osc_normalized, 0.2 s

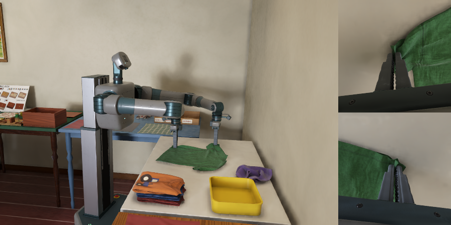R 434 119 797, 0 3 -100, -3 100 3, 5. L 705 203 824, 0 1 -100, 3 -100 -1, 5. Base. Camera 941 -1720 1472, -28 93 -22, 96 29 2

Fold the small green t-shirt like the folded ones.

[-0.003, -0.021, 0.036, 0.059, -0.002, -0.001, 1.00, 0.003, -0.040, 0.086, 0.023, 0.010, 0.004, 0.89, 0.000, 0.000, 0.000]
